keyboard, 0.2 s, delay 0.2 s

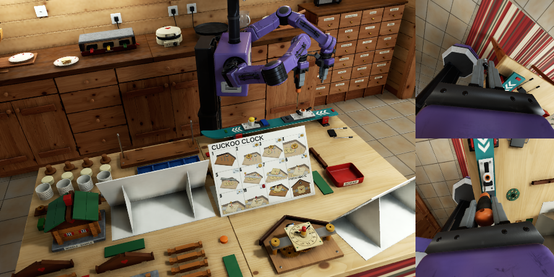R 421 818 1654, 4 100 0, 30 -1 -95, 33. L 618 910 1888, 0 100 0, 57 0 -82, 12. Base. Camera 1078, -4 57 82, 100 6 0

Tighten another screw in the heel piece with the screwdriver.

R> d10 w3 q16 x32 L> x12
